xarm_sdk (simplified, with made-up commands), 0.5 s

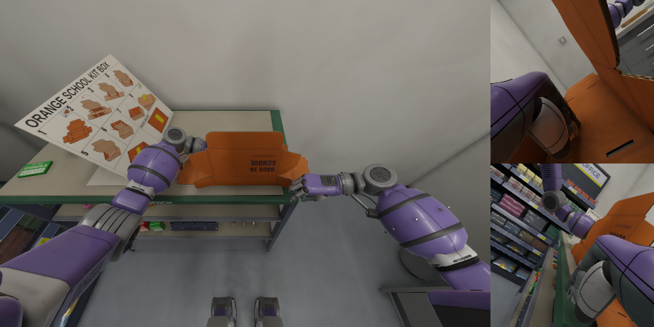R 350 -149 913, 4 53 -85, 7 84 53, 0, tips 21 44 80, 17 48 124, 6 44 74, -10 40 66. L 492 39 901, 1 -51 -86, -2 86 -51, 0, tips 22 -44 81, 18 -46 124, 6 -44 75, -10 -40 66. Base. Head 0 52. Camera 121 1 1385, 62 0 -79, 0 -100 0
right.set_servo_cartesian([349.7, -148.7, 913.1, 147.9, -0.2, 175.5])
right.set_gripper_position(0)
right.move_thumb(20.8, 43.7, 80.4)
right.move_index(17.3, 47.5, 124.2)
right.move_middle(5.8, 43.6, 74.2)
right.move_ring(-10.2, 40.3, 66.0)
left.set_servo_cartesian([492.0, 38.8, 900.9, -149.6, 0.2, -178.7])
left.set_gripper_position(0)
left.move_thumb(21.5, -44.0, 80.7)
left.move_index(17.8, -46.4, 124.1)
left.move_middle(5.7, -43.7, 74.6)
left.move_ring(-10.1, -40.0, 66.0)
base.move(0.0, 0.0, 0.0)
head.move(0.0, 52.0)

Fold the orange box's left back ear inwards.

right.set_servo_cartesian([424.5, -160.9, 917.8, 151.4, -4.5, 175.1])
right.move_thumb(20.9, 44.2, 80.2)
right.move_index(16.9, 47.9, 124.3)
right.move_middle(5.8, 43.6, 74.1)
right.move_ring(-10.2, 40.3, 65.9)
left.set_servo_cartesian([491.6, 36.8, 892.1, -150.2, 0.0, -178.7])
left.move_thumb(21.5, -44.1, 80.7)
left.move_index(16.8, -48.4, 125.1)
left.move_middle(5.7, -43.7, 74.5)
left.move_ring(-10.1, -40.0, 65.9)
base.move(-0.1, -0.1, 0.0)
head.move(0.2, 51.8)
